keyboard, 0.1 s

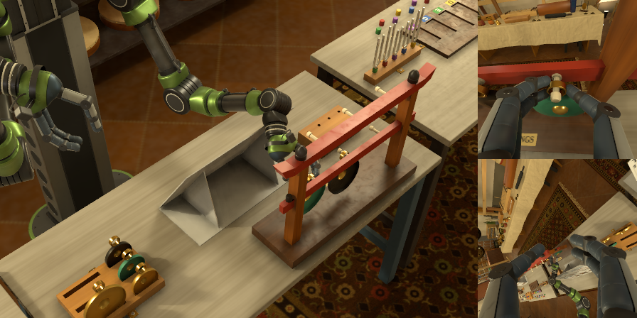R -283 877 899, 65 74 -19, -76 64 -10, 40, tips 0 -28 145, 12 28 147, -12 29 146. L 206 1377 1241, 65 44 -61, -74 18 -65, 22, tips 0 20 145, 12 -19 146, -12 -19 146. Base. Camera 1587, 1 72 69, 100 -1 0

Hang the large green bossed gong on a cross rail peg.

L> x13 thumb 0 5 1 index 0 -4 1 middle 0 -4 1
